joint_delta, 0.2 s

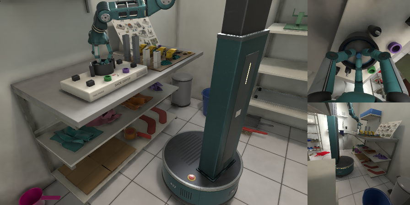R joints -62 33 54 -32 -62 -123, 370 435 905, 0 0 -100, -97 -25 0, 19, tips 0 -18 152, 16 9 152, -16 9 152. Torso joints 818. Base. Camera -515 821 1199, 67 -54 -50, -64 -77 -2

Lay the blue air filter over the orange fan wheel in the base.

R500501497500502501516t500492501i508505501m492505501 B500500500
